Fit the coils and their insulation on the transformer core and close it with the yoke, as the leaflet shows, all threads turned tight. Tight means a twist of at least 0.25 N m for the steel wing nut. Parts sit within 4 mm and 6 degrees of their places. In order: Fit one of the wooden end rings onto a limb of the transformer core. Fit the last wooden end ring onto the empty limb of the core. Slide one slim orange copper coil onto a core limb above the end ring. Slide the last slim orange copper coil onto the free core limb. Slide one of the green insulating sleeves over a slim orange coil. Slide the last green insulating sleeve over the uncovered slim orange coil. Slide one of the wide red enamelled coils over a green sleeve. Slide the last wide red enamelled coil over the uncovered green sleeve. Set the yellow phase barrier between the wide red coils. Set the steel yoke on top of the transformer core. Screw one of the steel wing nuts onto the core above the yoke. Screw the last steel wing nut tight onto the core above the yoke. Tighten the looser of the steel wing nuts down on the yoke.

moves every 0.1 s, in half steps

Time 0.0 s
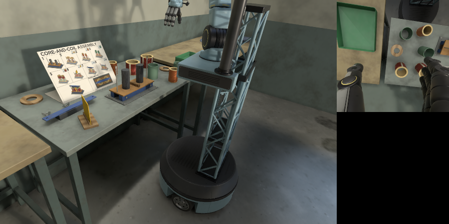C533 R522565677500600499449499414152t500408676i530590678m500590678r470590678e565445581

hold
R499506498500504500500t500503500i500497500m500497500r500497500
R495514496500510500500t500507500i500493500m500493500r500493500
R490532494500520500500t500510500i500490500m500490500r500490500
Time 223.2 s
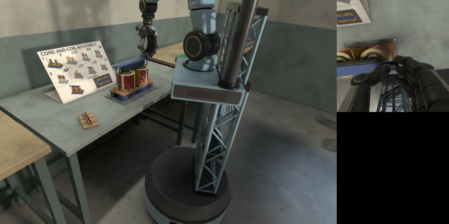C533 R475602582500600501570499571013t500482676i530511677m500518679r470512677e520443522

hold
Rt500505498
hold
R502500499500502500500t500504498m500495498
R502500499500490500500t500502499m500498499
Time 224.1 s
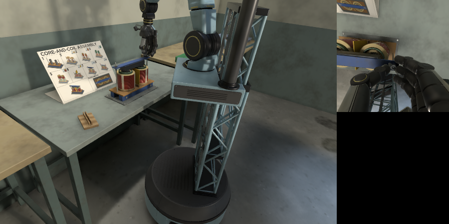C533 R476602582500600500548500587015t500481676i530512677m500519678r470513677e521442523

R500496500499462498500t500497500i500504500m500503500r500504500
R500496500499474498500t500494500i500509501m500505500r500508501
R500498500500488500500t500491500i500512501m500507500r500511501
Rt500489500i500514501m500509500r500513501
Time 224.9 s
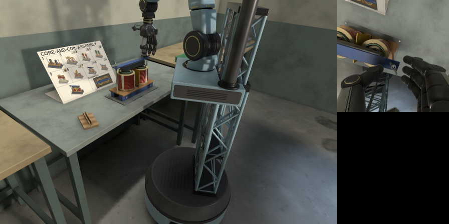C533 R476601582500600500534500594052t500462676i530536678m500537678r470536678e522442523

hold
R499492498500498500500
R498480496500496500500
R493462490500484500500
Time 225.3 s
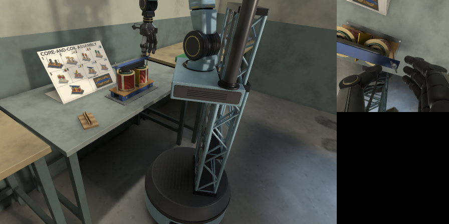C533 R476598581500600500532500595056t500459676i530538678m500538678r470539678e523442521

R486450480500470500500
R475444464500452500500
R465448446500438500500
R455460433500430500500
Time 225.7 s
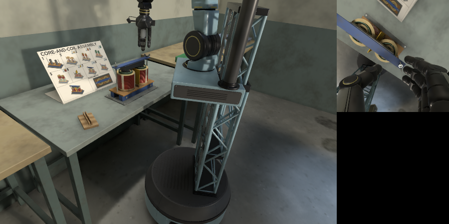C533 R471588574500600500500500600056t500459676i530538678m500538678r470539678e529439512

R447476424499426498500
R443492419499424498500
R442500417500424500500
R441508416500426500500
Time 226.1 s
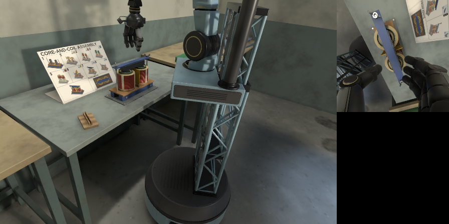C533 R457585555500600501442499581056t500459676i530538678m500538678r470539678e530438507

R441512416498426501500
R442518417497424499500
R444522421498424501500e470506515
R445530423498426501500e464510523
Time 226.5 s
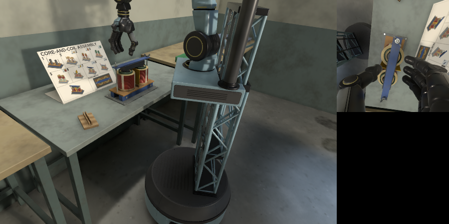C533 R445589537500600501407500537056t500459676i530538678m500538678r470539678e524439507

R449536427498430501500e456512525
R457540439500440500500
R469538453500452500500
R481532472498470501500
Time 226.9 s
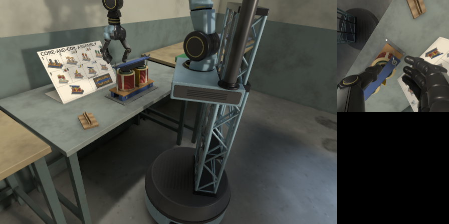C533 R436597526501600501400501497056t500459676i530538678m500538678r470539678e515442512

R492520488498486501500
R498510496499494503500
R499506498
hold
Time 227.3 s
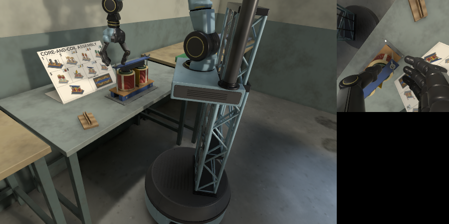C533 R436600525500600500400500492056t500459676i530538678m500538678r470539678e512443514

hold
hold
R502502499t500502500i500498500m500498500r500498500
R502506499t500505500i500495500m500495500r500495500
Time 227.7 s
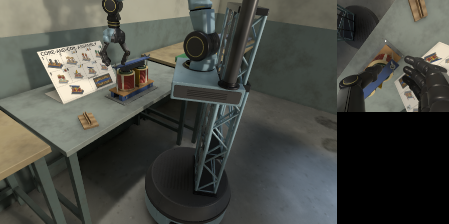C533 R436600524500600500400500492055t500460676i530537678m500538678r470538678e512443514

R502508499499502498500t500509500i500492500m500491500r500491500
R500506500t500511500i500489500m500489500r500489500
R500504500500506500500t500512500i500488500m500488500r500488500
R502502499500512500500t500512500i500488500m500488500r500488500
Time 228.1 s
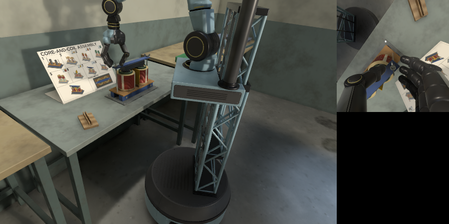C533 R436601524500600500400500496031t500471676i530526678m500526678r470526678e510443515

R502502499500516500500t500513500i500488500m500488500r500488500
R500502500500518500500t500503499i500498499m500498499r500498499
R500500500500520500500t500510497i500495498m500494498r500495498
R500500500500522500500t500502500i500498500m500497500r500497500
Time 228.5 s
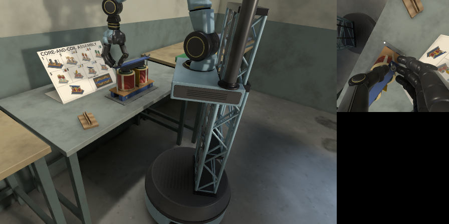C533 R436602524501600500400501510014t500480675i530518677m500518677r470518677e510443514

R498500501500522500500t500504501i500497501
R498500501500526500500t500502501i500497501m500498501r500497501
R500500500500538500500t500506498i500497499m500497499r500497499
R502500499500552500500t500501500i500499500m500499500r500499500
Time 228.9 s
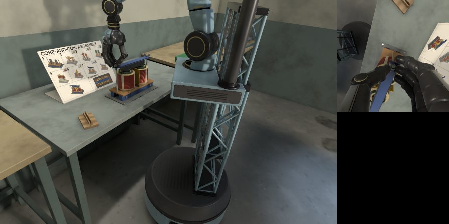C533 R436602524501600500406501534008t500484675i530515678m500515678r470515678e510443513

R500500500500568500500i500499500
R500500500500582500500
R500500500500588500500
R500500500500590500500m500498499
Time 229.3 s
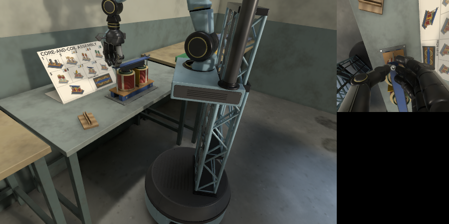C533 R436602524501600500441501581011t500482676i530514678m500517679r470515678e509443510

R500500500500592500500t500501500m500497499
R500500500500594500500
R500500500500594500500t500502500m500496499
R503500501500592500500
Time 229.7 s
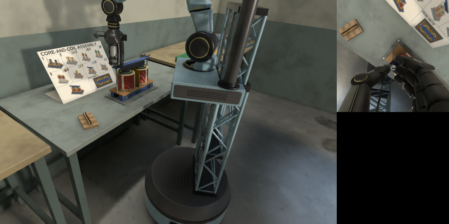C533 R436602524500600500505500600012t500482677i530514678m500517679r470515678e508443506

R503500501500592500500t500503499m500495498
R503502501500590500500m500494498
R502502499500584500500
R502500499500578500500t500504499m500493498e499500494
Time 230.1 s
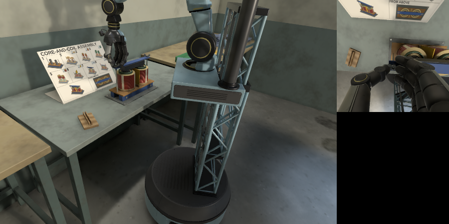C533 R436602524500600500562500579013t500481677i530514678m500517679r470515678e507443503

R502502499500568500500t500505498m500493497
R504502500500558500500m500492497
R504502498499544498500t500506498m500491497
R504500498499532498500t500507498m500491497
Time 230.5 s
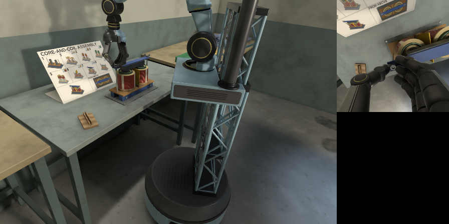C533 R436602525499600500584500555014t500480677i530514678m500517679r470515678e507443502

hold
R504502498500510500500t500508497m500490496
Rt500509497m500489496
hold
Ri500502500m500490496r500501500
